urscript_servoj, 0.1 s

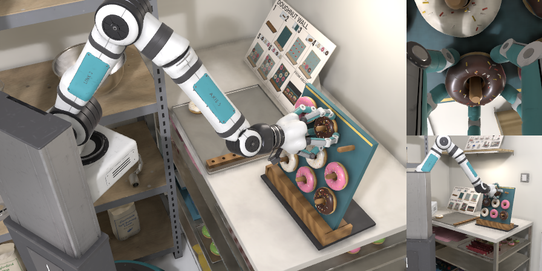R joints 70 24 121 -52 -52 1, 420 -546 298, 83 -50 -23, 41 28 87, 68, tips 0 -41 147, 41 -14 147, 25 35 147, -25 35 146, -40 -13 146. Torso joints 734. Base. Camera -563 -835 1146, 62 43 -66, 54 -84 -3
servoj([1.2272, 0.4275, 2.1045, -0.9039, -0.9033, 0.0149])
rq_move(145)
set_thumb([0.000, -0.041, 0.147])
set_index([0.041, -0.014, 0.147])
set_middle([0.025, 0.035, 0.147])
set_ring([-0.025, 0.035, 0.146])
set_little([-0.040, -0.013, 0.146])
set_torso([0.734])
set_base([0.000, 0.000, 0.0000])

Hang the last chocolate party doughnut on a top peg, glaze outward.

servoj([1.2177, 0.4446, 2.0868, -0.8934, -0.8984, 0.0113])
rq_move(169)
set_thumb([0.000, -0.038, 0.146])
set_index([0.038, -0.012, 0.146])
set_middle([0.023, 0.032, 0.146])
set_ring([-0.023, 0.033, 0.145])
set_little([-0.037, -0.012, 0.146])
set_base([0.000, 0.000, 0.0001])
